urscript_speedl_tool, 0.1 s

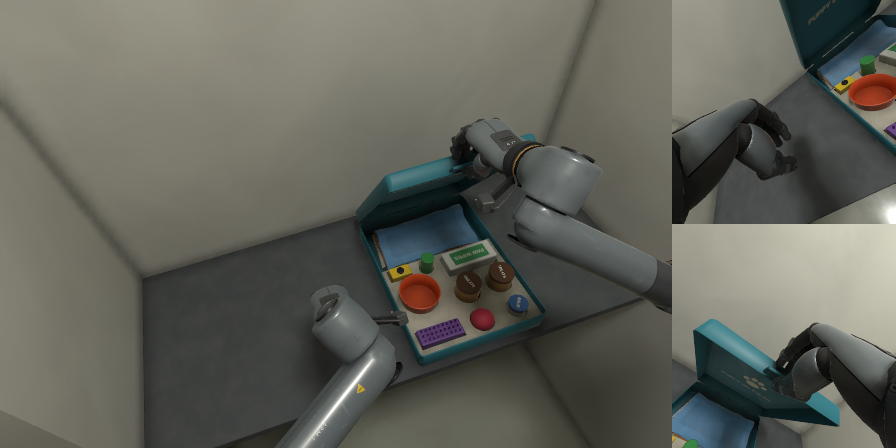R 181 522 569, -15 87 47, -27 -49 83, 16, tips 17 30 124, 25 63 125, 6 63 125, -14 64 121. L -55 746 383, 0 100 0, 32 0 -95, 26, tips 17 -26 124, 25 -68 125, 6 -68 125, -13 -40 67. Base. Camera 930, -7 76 64, 100 9 0

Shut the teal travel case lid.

speedl(in_tool([0.000, 0.000, 0.000, 0.00, 0.00, 0.00]), a=5) # right
rq_move(213) # right
set_thumb([0.000, 0.000, 0.000]) # right
set_index([0.000, 0.000, 0.000]) # right
set_middle([0.000, 0.000, 0.000]) # right
set_ring([0.000, 0.000, 0.000]) # right
speedl(in_tool([0.000, 0.000, 0.000, 0.00, 0.00, 0.00]), a=5) # left
rq_move(187) # left
set_thumb([0.000, 0.000, 0.000]) # left
set_index([0.000, 0.000, 0.000]) # left
set_middle([0.000, 0.000, 0.000]) # left
set_ring([0.000, 0.000, 0.000]) # left
set_base([0.000, 0.000, 0.00])
